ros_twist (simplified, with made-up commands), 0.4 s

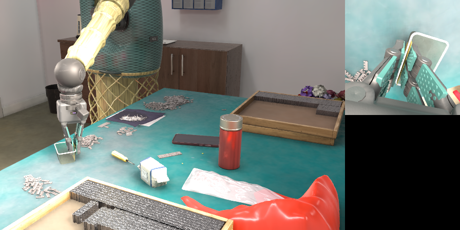R 720 -862 34, -1 -4 -100, -39 -92 4, 7. Camera 1656 -1423 495, -64 69 -32, 73 68 0

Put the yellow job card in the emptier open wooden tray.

twist: {linear: {x: 0.001, y: 0.001, z: 0.044}, angular: {x: 0.00, y: 0.00, z: 0.00}}
gripper: {position: 0.008}
